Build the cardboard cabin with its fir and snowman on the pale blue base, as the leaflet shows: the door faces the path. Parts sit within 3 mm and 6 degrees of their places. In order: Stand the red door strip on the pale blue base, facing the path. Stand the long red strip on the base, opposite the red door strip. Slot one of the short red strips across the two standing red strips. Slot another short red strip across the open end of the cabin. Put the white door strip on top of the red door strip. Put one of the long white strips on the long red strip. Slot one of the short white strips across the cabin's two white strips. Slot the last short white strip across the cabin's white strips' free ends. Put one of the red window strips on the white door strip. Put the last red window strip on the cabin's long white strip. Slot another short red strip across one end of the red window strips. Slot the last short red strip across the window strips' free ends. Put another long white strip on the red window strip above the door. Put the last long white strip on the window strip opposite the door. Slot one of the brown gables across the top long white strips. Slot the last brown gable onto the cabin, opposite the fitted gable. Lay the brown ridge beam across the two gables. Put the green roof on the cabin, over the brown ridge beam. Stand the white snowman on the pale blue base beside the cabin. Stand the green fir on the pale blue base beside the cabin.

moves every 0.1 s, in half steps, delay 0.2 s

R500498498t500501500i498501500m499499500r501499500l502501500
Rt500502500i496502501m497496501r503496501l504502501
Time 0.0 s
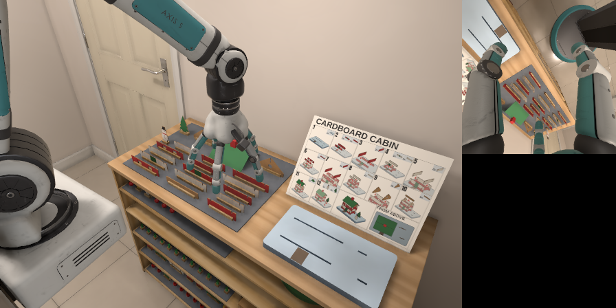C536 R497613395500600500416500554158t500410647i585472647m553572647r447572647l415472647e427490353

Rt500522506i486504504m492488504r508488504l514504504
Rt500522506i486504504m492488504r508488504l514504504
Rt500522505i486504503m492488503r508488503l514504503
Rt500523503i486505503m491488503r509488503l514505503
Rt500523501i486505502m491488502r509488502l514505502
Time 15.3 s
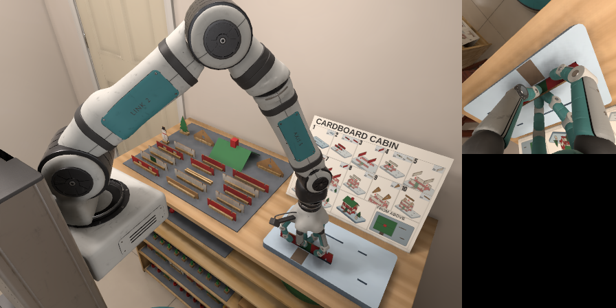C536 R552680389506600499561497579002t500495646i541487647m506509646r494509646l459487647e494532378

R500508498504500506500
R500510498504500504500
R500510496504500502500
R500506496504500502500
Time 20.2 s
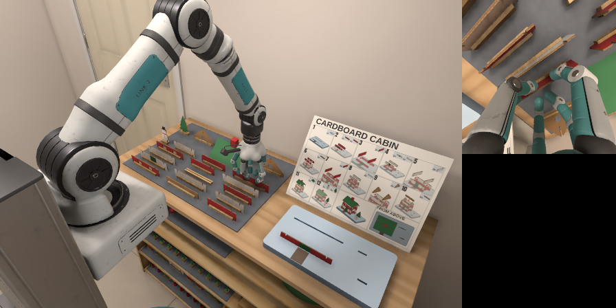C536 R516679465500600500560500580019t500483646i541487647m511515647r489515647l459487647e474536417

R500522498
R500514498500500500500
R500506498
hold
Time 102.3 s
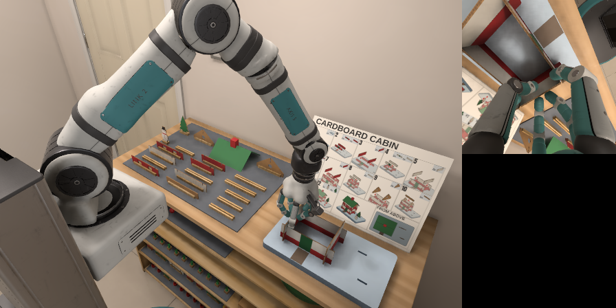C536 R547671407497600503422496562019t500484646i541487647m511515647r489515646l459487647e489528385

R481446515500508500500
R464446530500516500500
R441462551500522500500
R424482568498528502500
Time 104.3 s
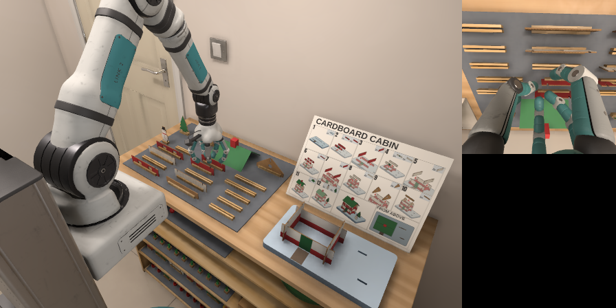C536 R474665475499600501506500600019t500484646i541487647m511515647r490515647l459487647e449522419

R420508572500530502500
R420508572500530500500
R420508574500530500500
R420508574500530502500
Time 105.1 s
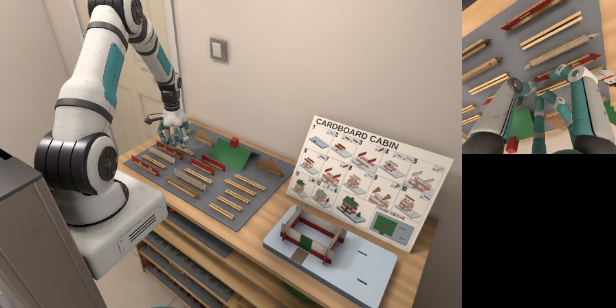C536 R438671508499600499550502587019t500484646i541487647m511515647r490515647l459487647e432538437

R481530517502510502500
R494522506
R500510498
R500502496
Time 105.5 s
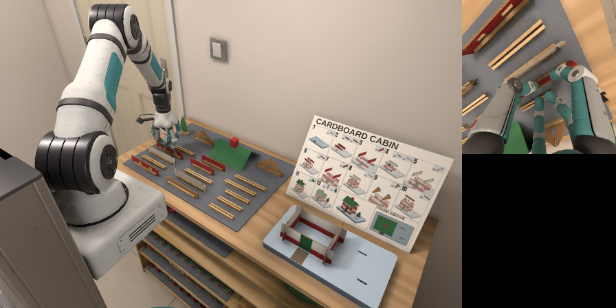C536 R430678515499600499560502580019t500484646i541487647m511515647r490515647l459487647e429546442

R500496498500500500500
hold
hold
hold
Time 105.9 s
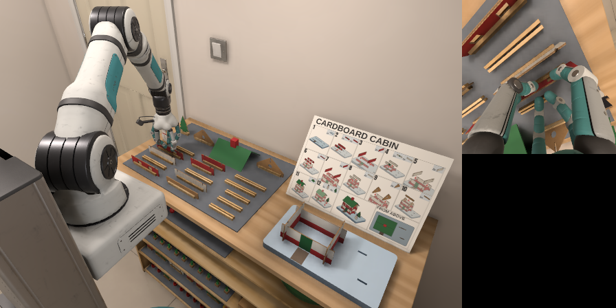C536 R430679515498600499560502580019t500484646i541487647m511515647r490515647l459487647e429546442

hold
R502498496
hold
hold
R502496498
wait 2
R500510496
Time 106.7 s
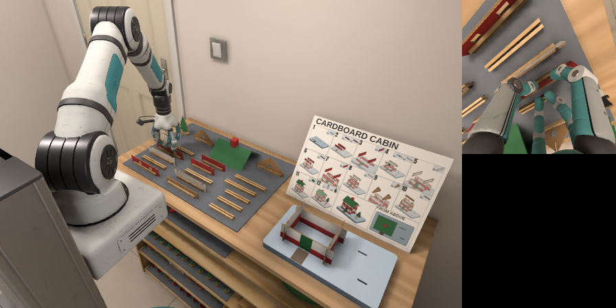C536 R431679515498600499560502580019t500484646i541487647m511515647r490515647l459487647e429546442

R502522496502500498500
R502522498
R500516498
hold
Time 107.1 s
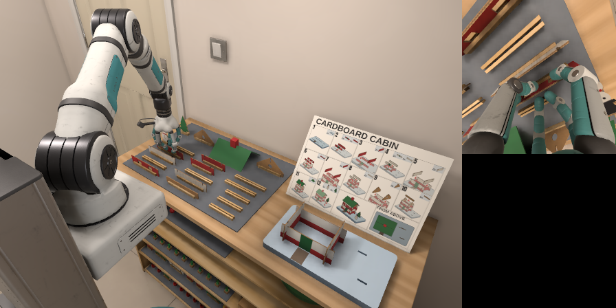C536 R431683515499600500560501580019t500484646i541487647m511515647r490515647l459487647e429548443

hold
hold
Rt500510498m496494498r504494498
hold
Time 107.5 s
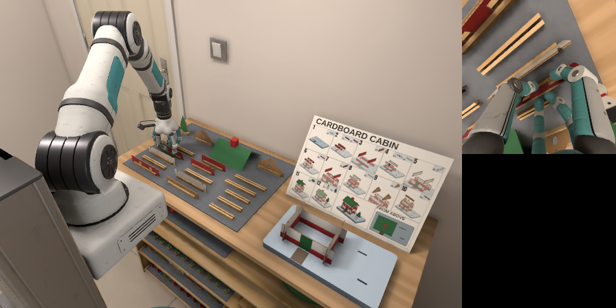C536 R431684515499600500560501580019t500484646i541487647m511515647r490515647l459487647e429549443

Rt500510498m496494498r504494498
Rt500504499m495493497r504493497
Rt500504499r505494498
Rt500506498m495494498r505494498
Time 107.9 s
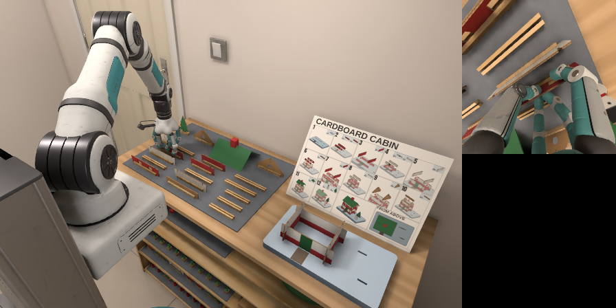C536 R431684515499600500560501580004t500493645i541487647m507510645r493510645l459487647e429549443

Rt500508497m494494497r506494497
Rt500509496r506493495
Rt500509494m494493495
Rt500510493
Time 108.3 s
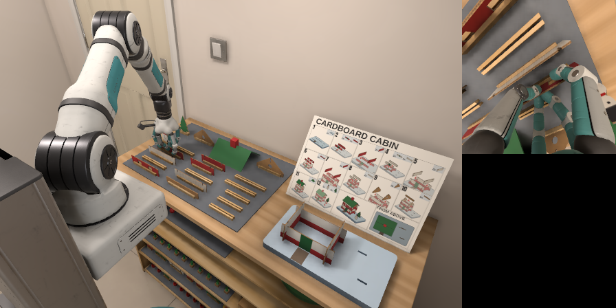C536 R431684515499600500560501580002t500494646i541487647m506508646r494508646l459487647e429549443

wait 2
R500488496
R500474496
R500460498
R504452494
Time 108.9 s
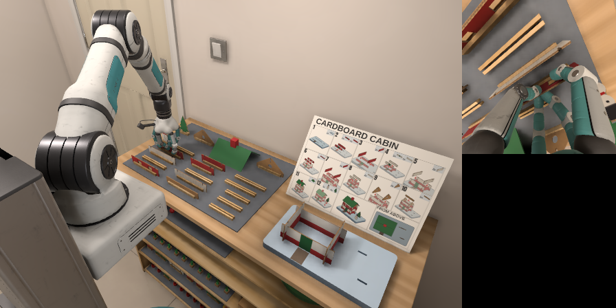C536 R431682515499600500560501580002t500494646i541487647m506508646r494508646l459487647e429547442

R519442479
R536438460
R553446443
R568462428
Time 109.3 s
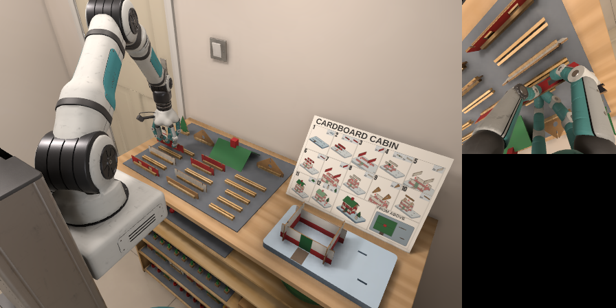C536 R435670511499600500560500580002t500494646i541487647m506508646r494508646l459487647e431537436

R575474420
R577480420
R575482420
R575482418
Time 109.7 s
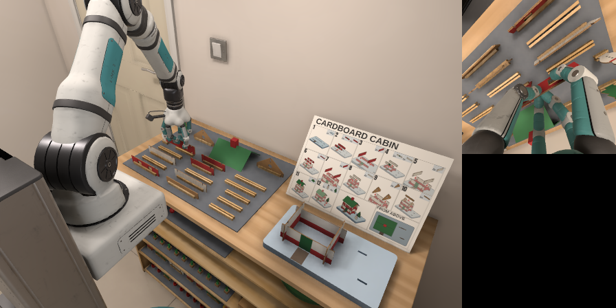C536 R451664495499600500560500580002t500494646i541487647m506508646r494508646l459487647e439526426

R577482418
R577484420
R575484420
R575482418
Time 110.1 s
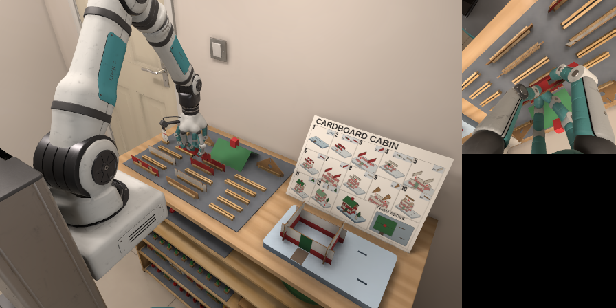C536 R468660477499600500560500580002t500494646i541487647m506508646r494508646l459487647e446519416

R577482418
R577484420
R577484420
R575482420498502498500
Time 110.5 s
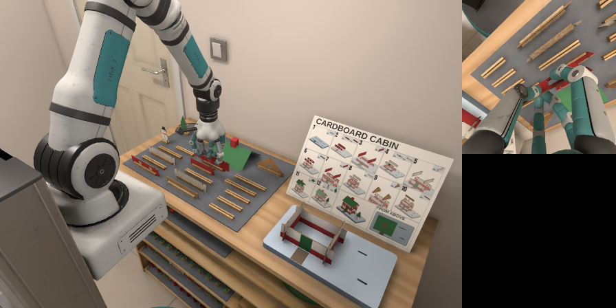C536 R484657460499600500560500580002t500494646i541487647m506508646r494508646l459487647e452514406

R575482420
R577484418
R577484418
R575484420
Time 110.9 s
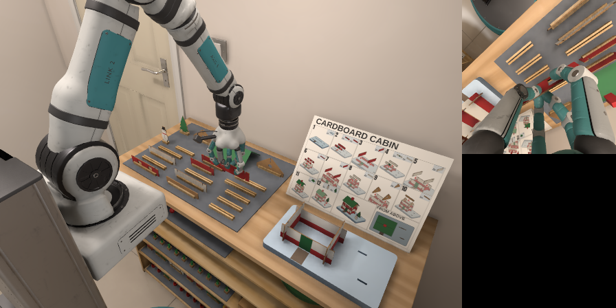C536 R501653442499600500561500580002t500494646i541487647m506508646r494508646l459487647e458511396

R575482420
R577482420
R577484420
R577484420
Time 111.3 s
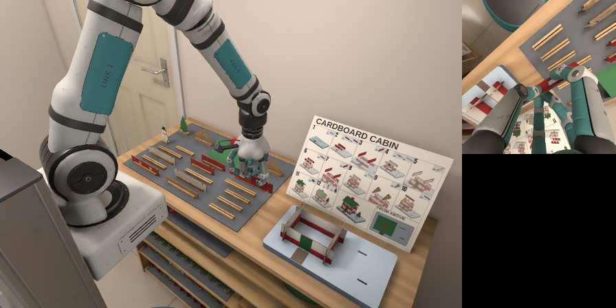C536 R518650425499600500561500580002t500494646i541487647m506508646r494508646l459487647e463510387

R575484420
R575482420
R575486420
R573494420
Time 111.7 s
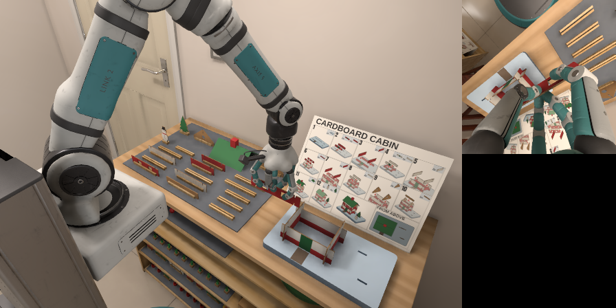C536 R535646408499600500561500580002t500494646i541487647m506508646r494508646l459487647e469511380

R570516426
R562540435
R541554456
R517556477
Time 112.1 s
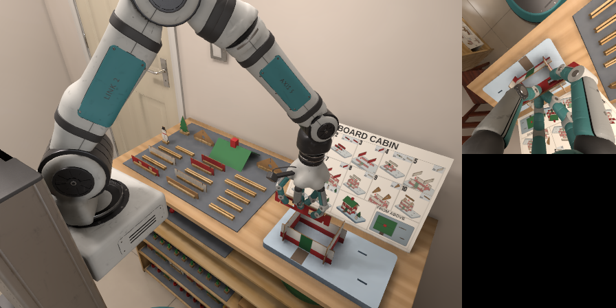C536 R550650391499600500560501580002t500494646i541487647m506508646r494508646l459487647e479517375

R504542492
R498526498
R498510500
R498502500500500498500
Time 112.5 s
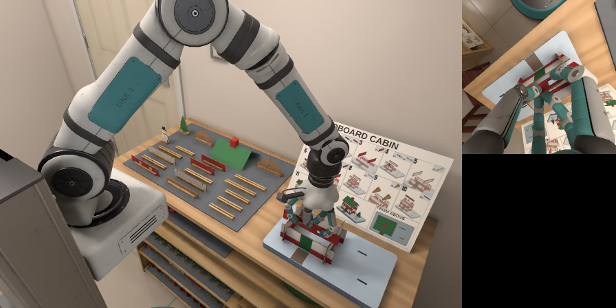C536 R553660388499600500561501580002t500494646i541487647m506508646r494508646l459487647e486522375

hold
hold
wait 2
R496498500
R494498500
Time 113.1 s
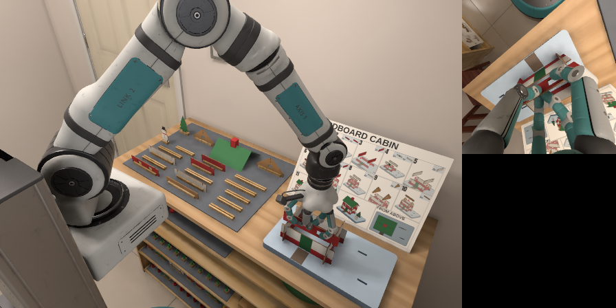C536 R553660389500600500561500580002t500494646i541487647m506508646r494508646l459487647e486523375

hold
hold
hold
R500500500502500500500
R500502500506502500500
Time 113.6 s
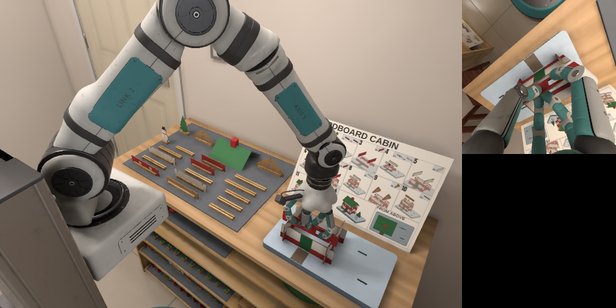C536 R553660389500600500561500580002t500494646i541487647m506508646r494508646l459487647e485522375

R498508498
R496514498
R496514500
R498512500
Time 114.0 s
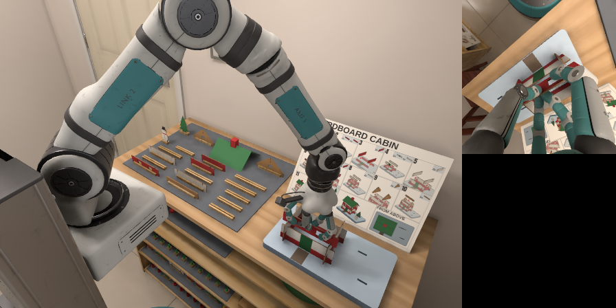C536 R553663389500600502561498579002t500494646i541487647m506508646r494508646l459487647e487523375

hold
R498500498
hold
hold
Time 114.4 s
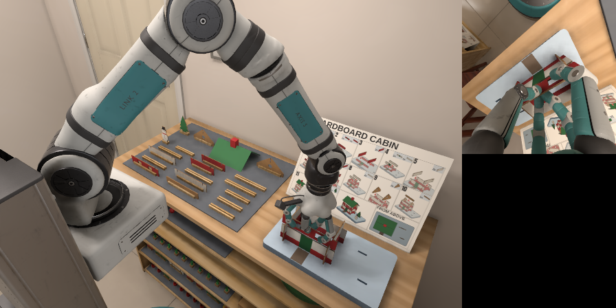C536 R553664389500600502561498579002t500494646i541487647m506508646r494508646l459487647e488524375

R498504500
R498508500
hold
hold
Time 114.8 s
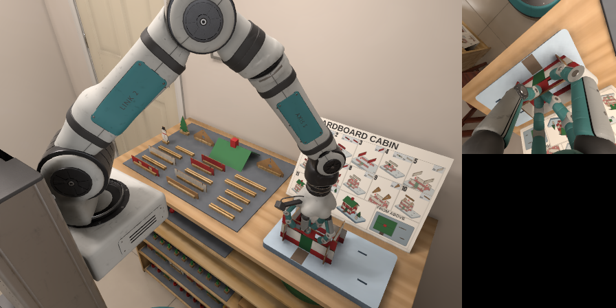C536 R553666389500600502561498579002t500494646i541487647m506508646r494508646l459487647e488525375

hold
Rt500492500m503505500r497505500
hold
Rt500492500m503505500r497505500
Rt500491501m504505500r496505500
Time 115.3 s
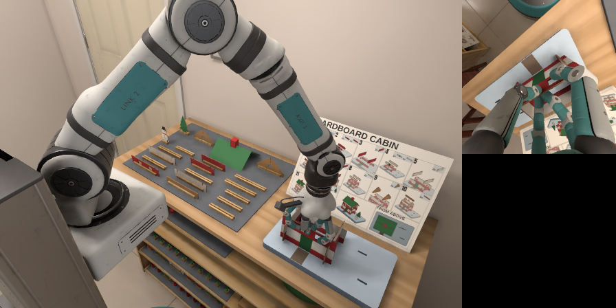C536 R553666389500600502561498579006t500491645i541487647m507509646r493510645l459487647e488525375

Rt500496501m503503501r498503501
Rm501502501
Rt500501501
hold
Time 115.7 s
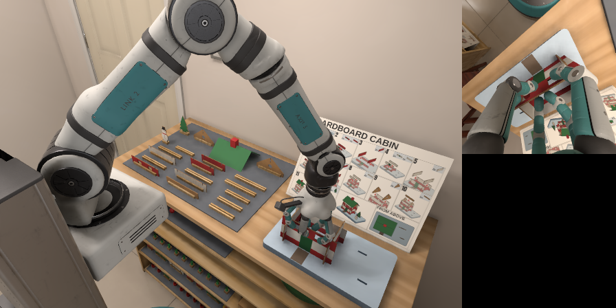C536 R553666389500600502561498579021t500483646i541487647m511515647r489515646l459487647e488525375

Rt500501500
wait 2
R496480500
R492462504
R471456516
R448462533
